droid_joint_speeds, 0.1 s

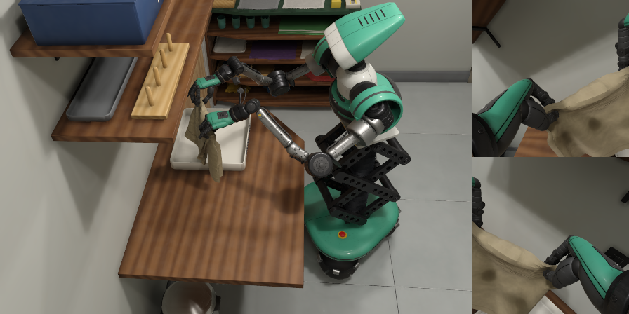R joints 61 15 -21 95 16 -75 27, 689 -121 314, 46 17 -87, 88 0 47, 4, tips 13 31 123, 21 47 125, 4 53 124, -12 48 120, -28 88 109. L joints 71 20 -42 93 19 -73 46, 686 59 311, 46 -16 -87, -89 -1 -46, 4, tips 17 -32 123, 22 -49 125, 4 -54 122, -13 -48 122, -27 -85 110. Torso joints 226. Base. Camera 797 1435 1552, -11 -69 -71, -97 23 -7

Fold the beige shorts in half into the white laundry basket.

[0.02, -0.02, -0.02, -0.03, -0.02, 0.00, 0.01, 1.00, 0.000, 0.000, 0.000, 0.000, 0.000, 0.000, 0.000, 0.000, 0.000, 0.000, 0.000, 0.000, 0.000, 0.000, 0.000, -0.01, 0.02, 0.01, -0.01, 0.02, 0.02, -0.01, 1.00, 0.000, 0.000, 0.000, 0.000, 0.000, 0.000, 0.000, 0.000, 0.000, 0.000, 0.000, 0.000, 0.000, 0.000, 0.000, 0.000, 0.015, -0.003, -0.54]
